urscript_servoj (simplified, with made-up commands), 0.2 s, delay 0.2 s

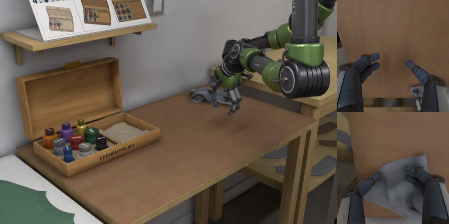R joints -10 28 39 -43 -65 -79, 616 -192 838, 4 4 -100, -30 95 2, 51, tips 0 -35 145, 12 33 146, -12 34 146. L joints -24 -19 111 -21 -52 -141, 401 104 933, 7 -9 -99, 99 10 6, 57, tips 0 38 146, 12 -36 146, -12 -36 147. Torso joints 802. Base. Camera -577 1216 1527, 70 -60 -39, -65 -76 1
right: servoj([-0.1714, 0.4875, 0.6874, -0.7422, -1.1388, -1.3767])
right: rq_move(151)
right: set_thumb([0.000, -0.035, 0.145])
right: set_index([0.012, 0.033, 0.146])
right: set_middle([-0.012, 0.034, 0.146])
left: servoj([-0.4199, -0.3370, 1.9388, -0.3617, -0.9097, -2.4691])
left: rq_move(140)
left: set_thumb([0.000, 0.038, 0.146])
left: set_index([0.012, -0.036, 0.146])
left: set_middle([-0.012, -0.036, 0.147])
set_torso([0.802])
set_base([0.000, 0.000, 0.0000])

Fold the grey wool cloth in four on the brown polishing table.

right: servoj([-0.1713, 0.5067, 0.6411, -0.7520, -1.1175, -1.3566])
right: rq_move(156)
right: set_thumb([0.000, -0.032, 0.145])
right: set_index([0.012, 0.031, 0.146])
right: set_middle([-0.012, 0.031, 0.146])
left: servoj([-0.4159, -0.3355, 1.9352, -0.3600, -0.9078, -2.4735])
left: rq_move(138)
left: set_index([0.012, -0.037, 0.146])
